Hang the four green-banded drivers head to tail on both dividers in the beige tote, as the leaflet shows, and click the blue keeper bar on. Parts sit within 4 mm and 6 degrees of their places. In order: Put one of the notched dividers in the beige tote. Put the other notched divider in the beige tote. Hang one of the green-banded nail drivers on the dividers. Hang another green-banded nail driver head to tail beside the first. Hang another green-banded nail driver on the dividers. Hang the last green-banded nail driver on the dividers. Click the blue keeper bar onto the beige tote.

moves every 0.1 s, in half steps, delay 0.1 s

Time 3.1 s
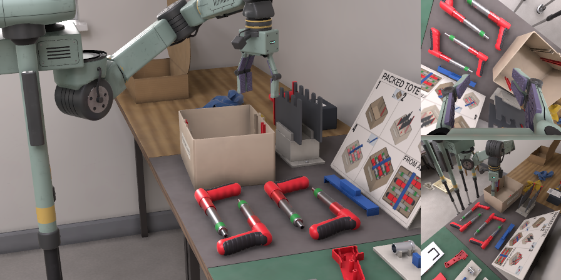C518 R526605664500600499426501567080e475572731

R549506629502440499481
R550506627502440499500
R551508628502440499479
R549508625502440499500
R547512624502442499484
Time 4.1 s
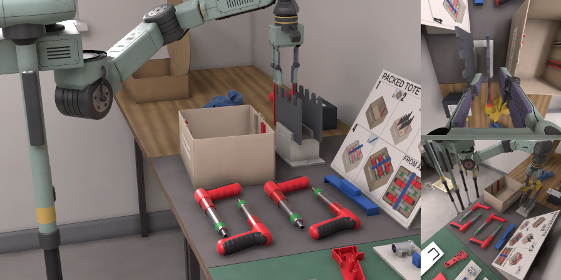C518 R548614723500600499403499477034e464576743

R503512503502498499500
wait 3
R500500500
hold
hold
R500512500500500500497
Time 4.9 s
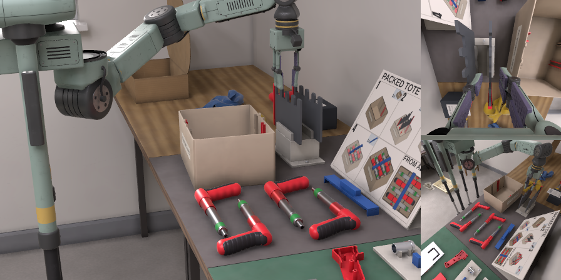C518 R549616724500600500403500476034e464577744

R502526499
R503542501500500500495
R503552503500500500493
R501550502
R500540500498500501496
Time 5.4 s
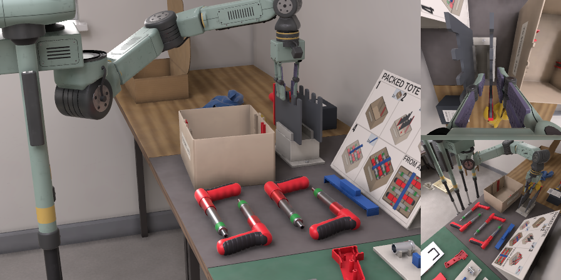C518 R549626724500600500403500476024e463582746

R500530500
R500522500
R500512500
hold
R500500500
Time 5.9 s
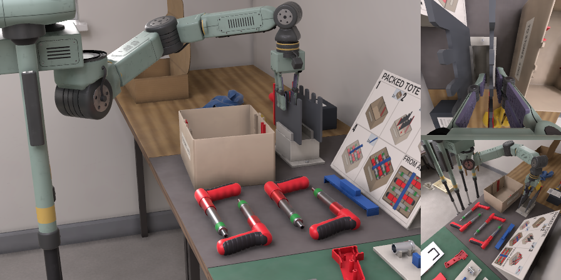C518 R549631724500600500403499476020e463585747

hold
R500500500499500498480
hold
hold
hold
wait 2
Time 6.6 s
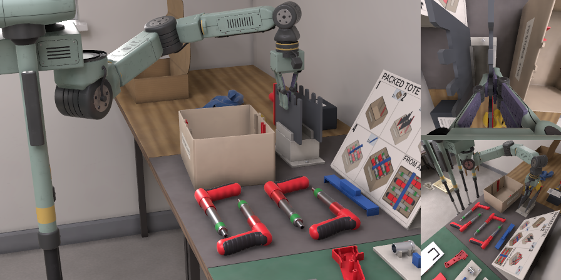C518 R549631724500600499403500476006e463585747

hold
hold
R500484500
R497462499500498500500
R490428498500490500500
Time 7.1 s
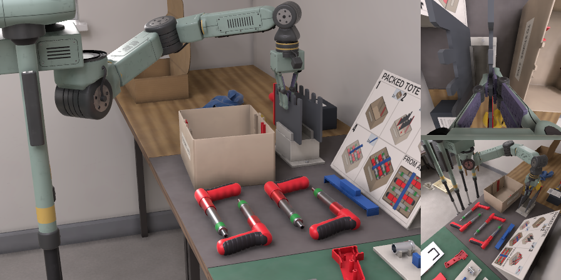C518 R549630724500600499403500476005e463584747

R476404495500480500500
R452398490500458500500
R429416487498438501500e440440506
R414442482497426499500
R411466481497424499500
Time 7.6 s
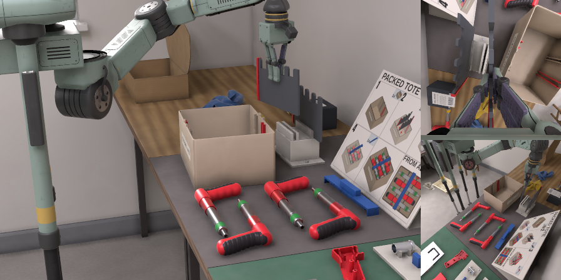C518 R540609722501600499414501448005e455572746

R410480482497422499500e422488527
R411482481497422499500e423492522
R411488481495422498500e424500522
R411492481497422499500e423498518
R415510484497424499500e430510519
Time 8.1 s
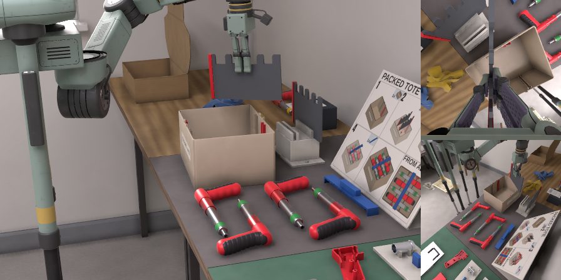C518 R516602717505600499469501405005e434566752

R425526487499434498500e440518517
R452534490500458500500e462520514
R479532496498482501500e482512508
R495524498498494501500e493508505
R498514501
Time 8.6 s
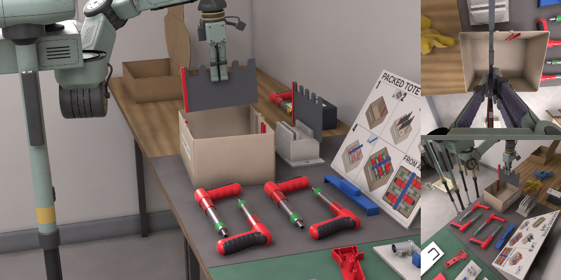C518 R501608714506600501515500401005e420569755

R498504501500498500500
hold
hold
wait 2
R502502499
R503506501498502501500
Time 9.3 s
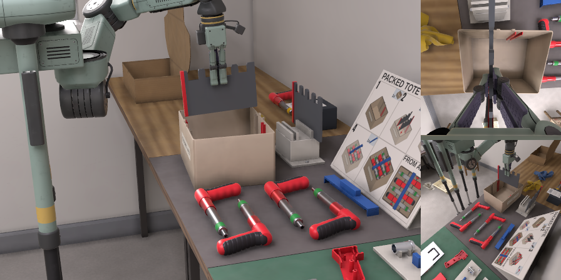C518 R501610714506600501517500401005e420570756

R501508502
R501510502498500501500
R500510500
R499510498
R497510499
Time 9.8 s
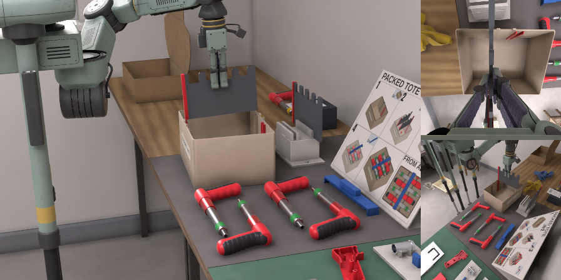C518 R501612714506600500516499401005e420571756

R496510500
R498510501498500501500
R500510500499500503500
R503510501500500504500
R504510500500500504500
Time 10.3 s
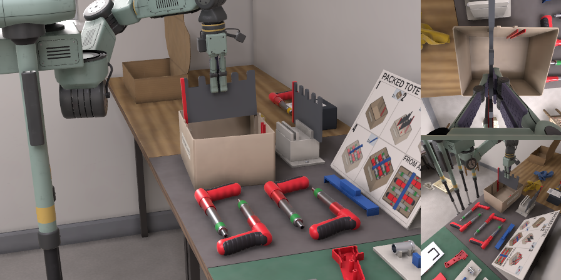C518 R500615714505600499516498401005e420572757

R505508502498500505500
R505508502500500504500
R504506500
R502502499501500502500
hold
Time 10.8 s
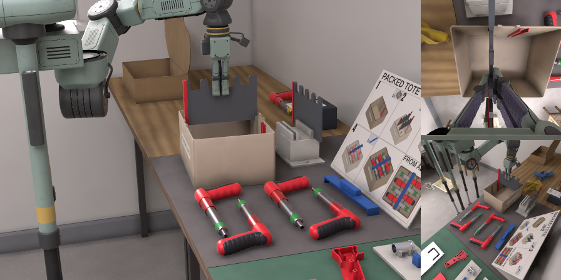C518 R502617714501600499516499401005e423573757

hold
R500512500
R500528500
R500548500
R500560500
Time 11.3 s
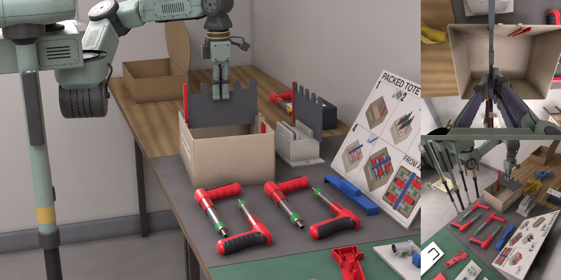C518 R502621714500600499516499401005e423574757

R500564500
R498564501
R498564501
R500564500
R499556498
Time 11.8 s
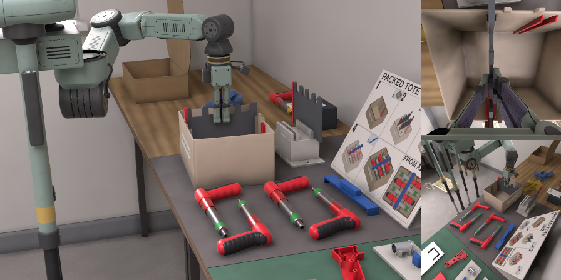C518 R501639714500600499516499401005e423581760

R499540498
R500528500
R500518500
hold
hold
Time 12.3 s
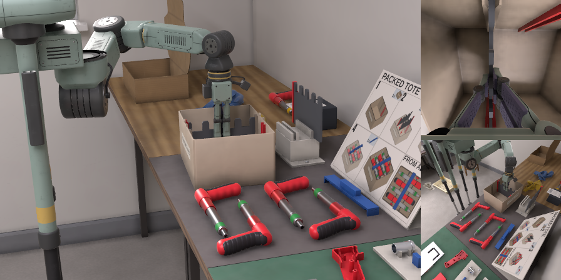C518 R501648714500600499516499401005e424585761

hold
R500500500500500500511
hold
hold
hold
hold
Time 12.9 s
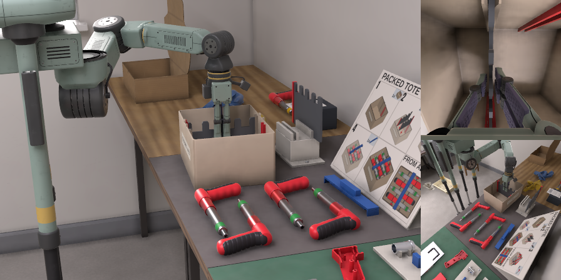C518 R501648714500600499516499401017e423585761

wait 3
R501484502
R501464502
R500430500
R500404500
R504388500500504500500
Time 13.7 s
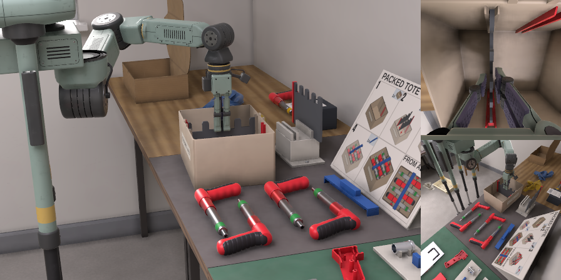C518 R502637714501600499516499401017e423579759

R517394504500512500504
R554422509500538500500
R592460517501564502507
R614480523501578502500
R614484523501578502503
